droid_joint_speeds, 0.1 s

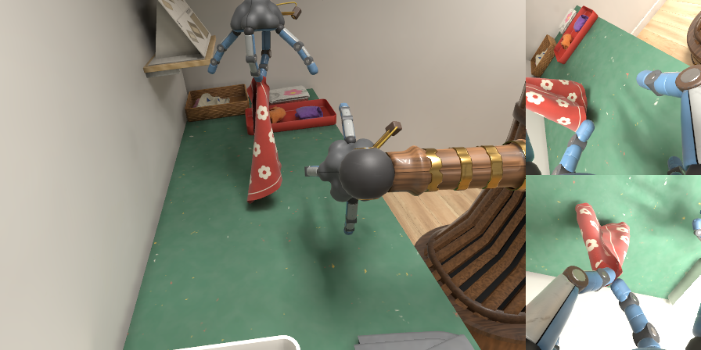R joints 15 94 -97 67 98 -77 -15, 838 16 386, 6 13 -99, 41 90 14, 0, tips 0 -10 179, 141 0 160, -1 9 176, -140 0 160. L joints 58 47 -73 73 104 -91 -1, 672 241 210, -13 -86 -50, -99 15 0, 90, tips 0 55 179, 139 0 161, 0 -55 179, -140 0 160. Torso joints 482. Base. Camera 867 926 644, 0 -85 -52, -99 7 -10

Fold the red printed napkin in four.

[0.13, 0.04, -0.09, 0.35, 0.00, 0.12, 0.21, 1.00, 0.000, 0.000, 0.000, 0.000, 0.000, 0.000, 0.000, 0.000, 0.000, 0.000, 0.000, 0.000, 0.00, 0.00, 0.00, 0.01, 0.00, 0.00, 0.01, 0.54, 0.000, 0.000, 0.000, 0.000, 0.000, 0.000, 0.000, 0.000, 0.000, 0.000, 0.000, 0.000, -0.005, 0.000, 0.000, 0.00]
